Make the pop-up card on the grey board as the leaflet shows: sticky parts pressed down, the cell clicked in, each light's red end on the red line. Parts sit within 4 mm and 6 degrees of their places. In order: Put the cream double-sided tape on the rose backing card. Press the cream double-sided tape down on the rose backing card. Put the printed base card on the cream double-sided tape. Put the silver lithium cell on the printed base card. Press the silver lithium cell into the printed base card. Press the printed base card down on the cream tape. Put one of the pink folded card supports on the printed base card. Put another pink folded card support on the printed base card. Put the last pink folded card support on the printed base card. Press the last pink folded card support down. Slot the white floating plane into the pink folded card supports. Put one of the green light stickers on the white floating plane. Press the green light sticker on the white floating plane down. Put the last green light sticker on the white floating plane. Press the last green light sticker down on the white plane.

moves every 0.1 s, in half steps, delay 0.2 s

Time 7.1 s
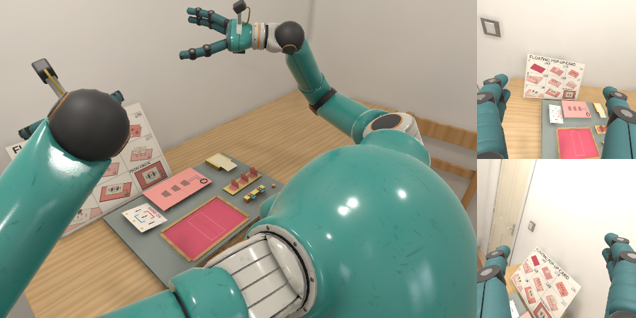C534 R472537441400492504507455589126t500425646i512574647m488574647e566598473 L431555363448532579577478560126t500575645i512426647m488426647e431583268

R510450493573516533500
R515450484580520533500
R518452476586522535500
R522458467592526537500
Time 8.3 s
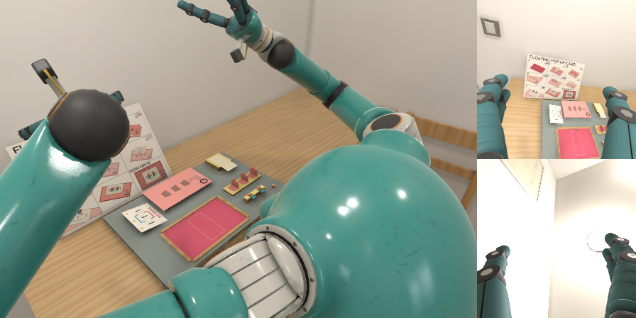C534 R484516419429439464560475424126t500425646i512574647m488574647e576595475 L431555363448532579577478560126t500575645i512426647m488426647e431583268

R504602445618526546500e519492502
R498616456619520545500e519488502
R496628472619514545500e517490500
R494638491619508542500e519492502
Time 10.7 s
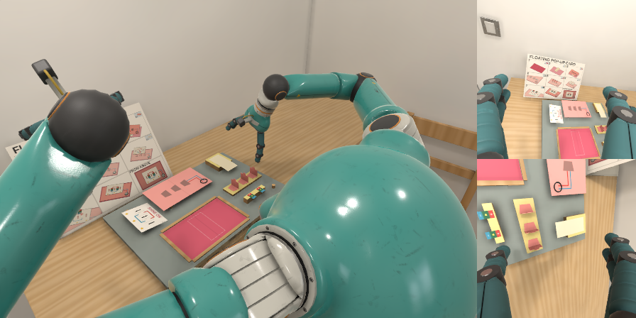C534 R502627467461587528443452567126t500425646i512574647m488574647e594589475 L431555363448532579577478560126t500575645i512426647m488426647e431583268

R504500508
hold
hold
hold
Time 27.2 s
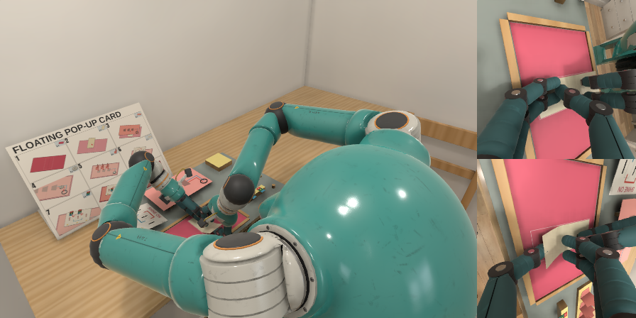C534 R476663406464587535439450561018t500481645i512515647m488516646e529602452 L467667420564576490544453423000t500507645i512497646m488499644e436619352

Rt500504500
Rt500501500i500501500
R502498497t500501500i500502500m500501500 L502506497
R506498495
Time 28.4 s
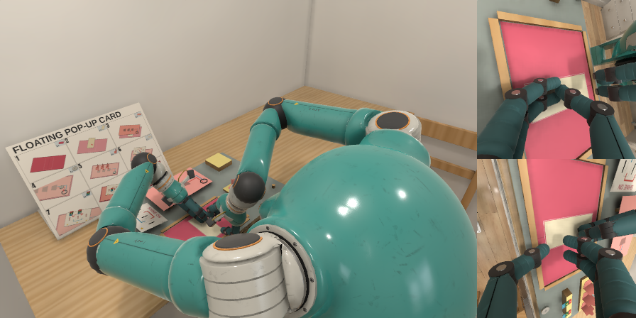C534 R483658404464587535439450561018t500482645i512517646m488517646e529596453 L469667418564577491545454424000t500507644i512497646m488499644e435621349

R535476567468532509500 L520508480500488500500m500497502
R527486560463536509500 L518508479500488500500
R522490557462538511500e616518542 L520508477500490500500
R522490557463538512500e616518532 L520508477502488501500
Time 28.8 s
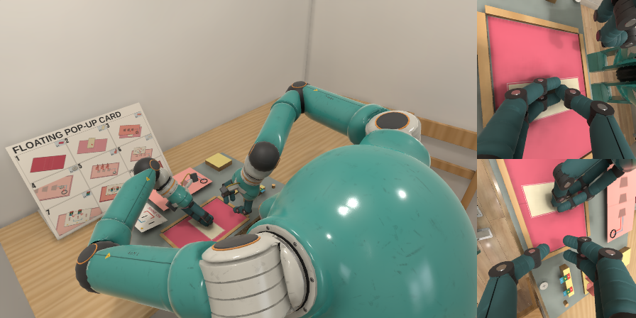C534 R492650417465590527451458577018t500482645i512517646m488517646e549592467 L473667414563577498552456427000t500507644i512497646m488499644e432623341

R522492557464538511500e614506521 L520508477502488501500
R522492557464538511500e610496513 L520508477500488500500
R520492553467534510500 L520508477500488500500
R517496543471528508500 L518508479500490500500
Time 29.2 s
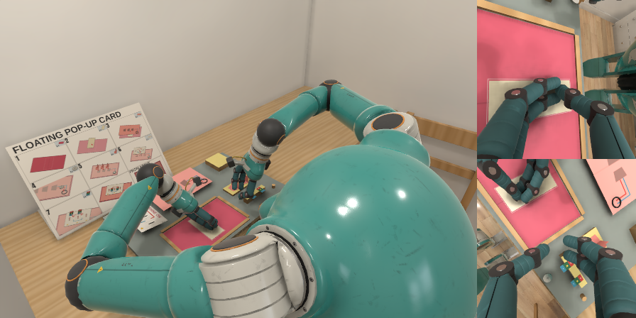C534 R497648429462592511479480596018t500482645i512517646m488517646e574594474 L476667411562578505559457431000t500507644i512497646m488499644e430625334

R509494524484516505500 L512506487500494500500
R504498508
L502508497
R500500500500500500500
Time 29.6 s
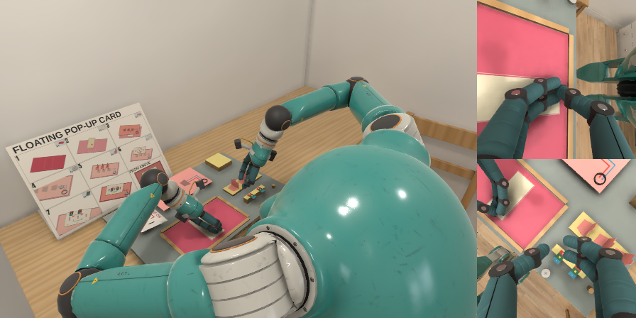C534 R500646438457591500500499600018t500482645i512517646m488517646e591593475 L480667407561579510564458435000t500507644i512497646m488499644e429626329

hold
B506500500
B514500500
B516500500
R494504505 B510500500
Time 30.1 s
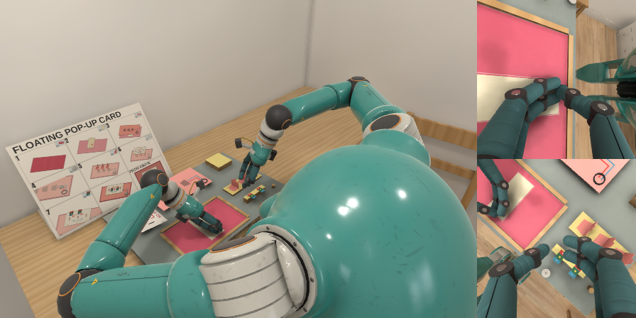C534 R500646438457590500500499600018t500482645i512517646m488517646e590593476 L480667407561578510564458435000t500507644i512497646m488499644e429627329

hold
Lt500498499m500493503
hold
hold
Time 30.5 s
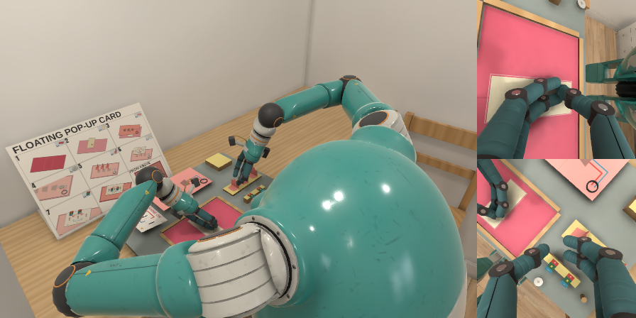C534 R496646443458591500500500600018t500482645i512517646m488517646e587593479 L476667411562578509563457436000t500508645i512498646m488502643e426627333

hold
hold
R496500499501498498500t500498500i500502500m500502500 L502498497
R471502508503488492500t500490500i500510500m500510500 L510492490
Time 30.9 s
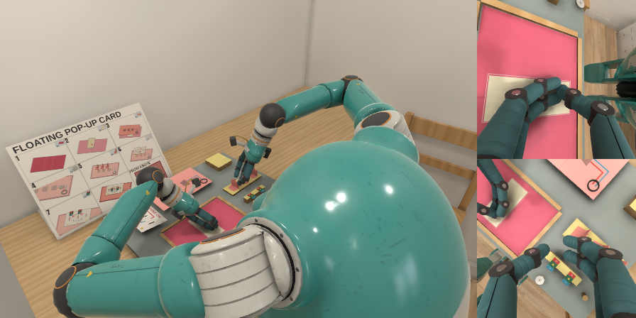C534 R497646442457590500500500600018t500482645i512517646m488517646e587593479 L476667411561578510564458435000t500508644i512498646m488500643e426627332

R441506515505476486500t500482500i500518500m500519500 L513486480
R417506520506466482500t500475500i500525500m500525500 L493478470
R403506522507460478500t500473500i500528500m500528500 L466474459m500500501
R396508524509458474500t500472500i500529500m500529500 L442474454
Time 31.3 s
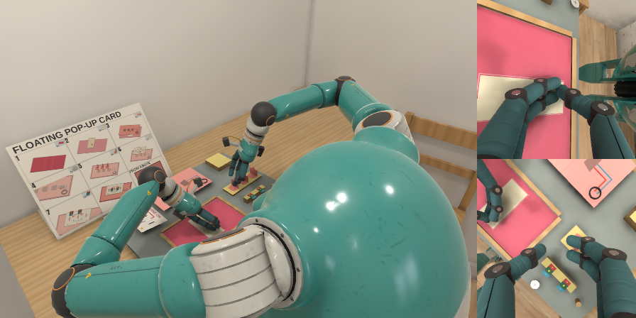C534 R491647444462593499491498600033t500474645i512524646m488524646e579593479 L478665409561578509564458435000t500507644i512498646m488496645e425626331

R396508524511456476500t500472500i500528500m500525500 L426476452m500501500
R398508526510458477500t500474500i500521501m500525500 L421476453t500498500m500502500
R402506524508460479500t500484500i500514500 L423476457
R412508521507464480500t500492499i500509499 L430478460
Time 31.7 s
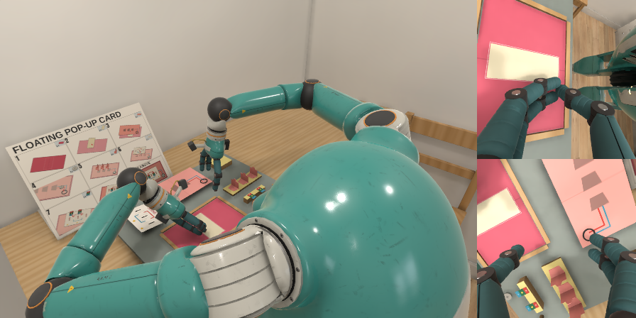C534 R469648448480598495460496591099t500441646i512558647m488557647e553593474 L467659399561578510564458435000t500507644i512498646m488496646e421621320

R423508519508468483500 L438480463
R437512517508474486500 L439482464m500502499
R457522510506482492500i500501500 L432480461t500498499
R478532506504490495500 L429478459
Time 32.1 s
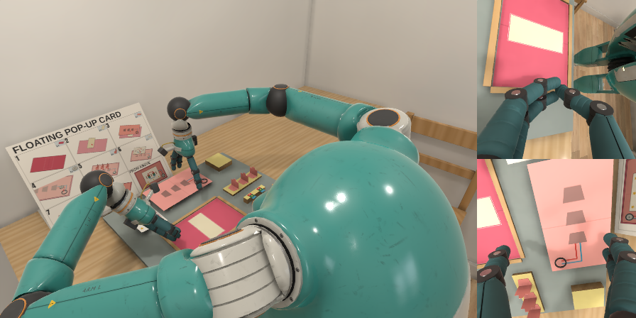C534 R452650452494600497438499579126t500425646i512572647m488574647e528592460 L453655391561578510564458435000t500507645i512498646m488497646e419616311

R492522507 L435480463
R498508503 L449484471
L472492484
hold
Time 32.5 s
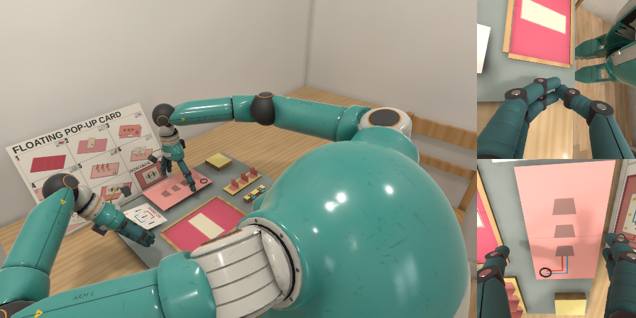C534 R444655454501600499429501570126t500424645i512574647m488574647e519594451 L436650382562578510564458435000t500507645i512497646m488497646e418611304

hold
hold
Rt500499500i500502499m500502499
Rt500491495i500510495m500510495
Rt500482487i500520488m500520488
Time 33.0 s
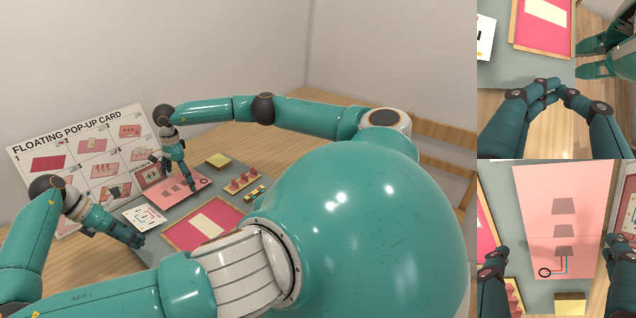C534 R444655454500600500429500571126t500424645i512574647m488574647e519594451 L433649380561578510564458435000t500507645i512497646m488497646e418610303

Rt500477483i500525484m500525484
Rt500481484i500520485m500521485
hold
hold
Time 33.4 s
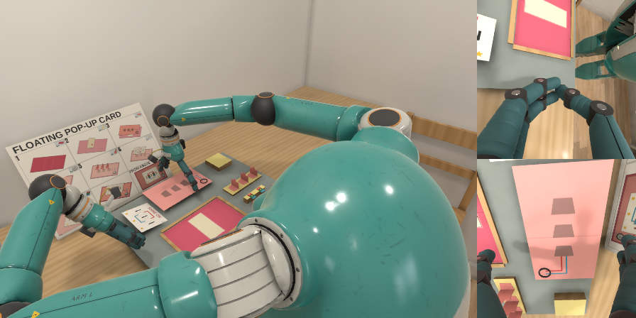C534 R444655454500600500429500571126t500406633i512594635m488594635e519594451 L433649380561578510564458435000t500507645i512497646m488497646e418610303

Ri500502498m500502498
Rt500500501i500500499m500499500
R498506503t500509508i500490506m500489506
R491516506502500501500t500512510i500487508m500487508
R488524506t500512510i500487509m500487509
